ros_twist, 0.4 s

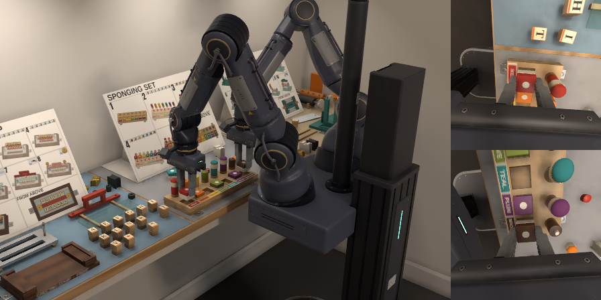R 300 46 61, 0 0 -100, 100 0 0, 31. L 299 305 63, 0 0 -100, 100 0 0, 31. Base. Camera -776 1362 840, 61 -69 -40, -75 -66 1

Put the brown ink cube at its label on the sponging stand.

right_twist: {linear: {x: 0.000, y: -0.001, z: -0.039}, angular: {x: 0.01, y: 0.01, z: 0.00}}
right_gripper: {position: 0.000}
left_twist: {linear: {x: 0.003, y: 0.000, z: -0.040}, angular: {x: 0.03, y: 0.00, z: 0.00}}
left_gripper: {position: 0.001}
cmd_vel: {linear: {x: 0.000, y: 0.000}, angular: {z: 0.000}}
